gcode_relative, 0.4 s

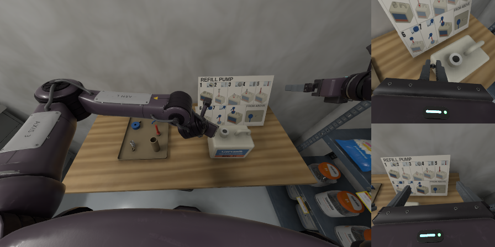R 546 -381 1240, 80 17 -57, 21 -98 0, 110. L 492 -70 1058, 61 -37 -70, -51 -86 0, 13. Base. Camera 131 3 1510, 62 6 -78, 9 -100 0

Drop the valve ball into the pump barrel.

T1 G91 G1 X-0.1 Y0.3 Z0.1
T2 G91 G1 X-4.7 Y-15.4 Z3.3 A-0.1 B0.0 C-1.5 S8.8
